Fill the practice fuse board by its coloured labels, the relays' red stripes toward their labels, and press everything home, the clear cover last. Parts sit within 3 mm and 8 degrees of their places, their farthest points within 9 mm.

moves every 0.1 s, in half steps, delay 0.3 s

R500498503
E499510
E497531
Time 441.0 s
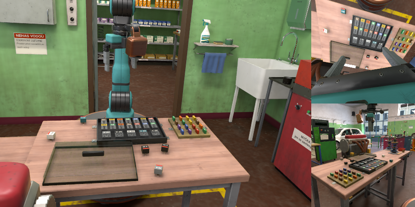C520 R472557498500600500579500562110

E495554
E494563
E496549
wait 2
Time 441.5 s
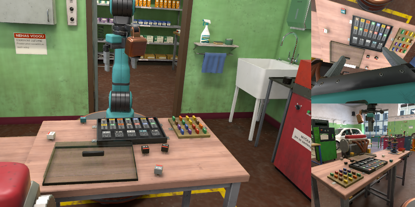C520 R472557498500600500579500562110

hold
hold
hold
hold
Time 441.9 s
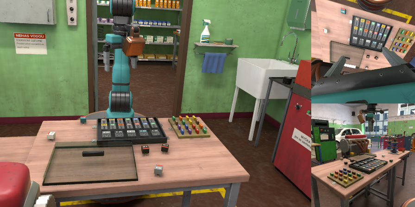C520 R472557498500600500579500562110

R513508510500502500500
R528520519500504500500
R550540534500508500500
R569556545500512500460
R582570554498518499460
R590578560498520499460
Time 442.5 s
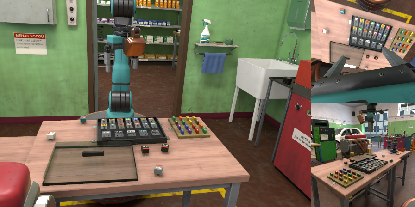C520 R475559499500600501579500561110

R593580562498522499478
R593580563500522500500
R594580562500522500500
R593580562501522498500
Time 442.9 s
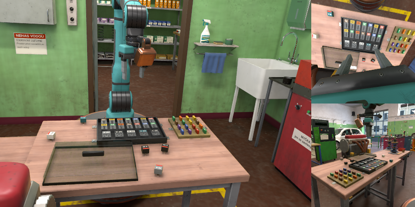C520 R487571507500600500585500553056

R593580563501522498500
R594580562501522498500
R595580563501522498500
R594580561498522499500
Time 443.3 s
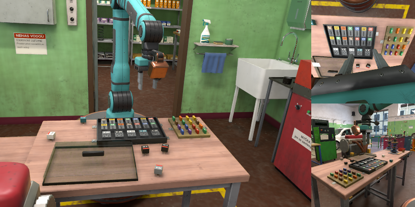C520 R502584517499600500590501543056

R592580561498522499500
R591580561499522497500
R583574555501518498500
R571566549501514498500
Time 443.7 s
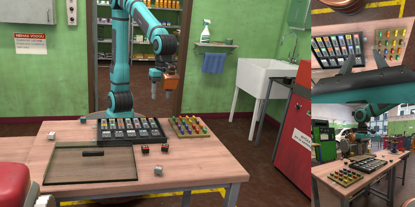C520 R517597526499600500595501531056

R553552536
R533540524500506498500
R518524512
hold
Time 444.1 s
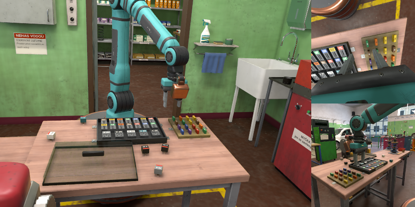C520 R530609535499600500598501522056

hold
hold
hold
hold
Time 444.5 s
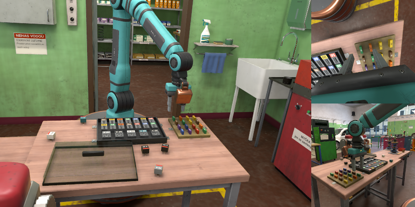C520 R534613537500600500598500520056

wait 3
R498496502
hold
hold
R492498500500498500465
R486504497
R486520497
R490536498
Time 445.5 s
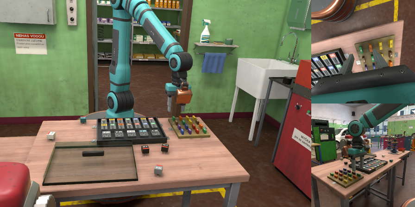C520 R533613537500600500598500520056

R496546501
R498544502
R500534502
R500522502
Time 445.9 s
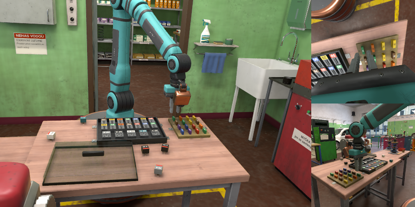C520 R532617536500600500598500521021

R500512502
hold
hold
hold
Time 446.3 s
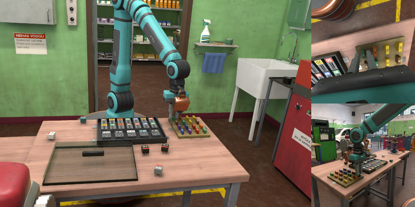C520 R532622536500600500598500521021

hold
R500498500500500500479
hold
hold
hold
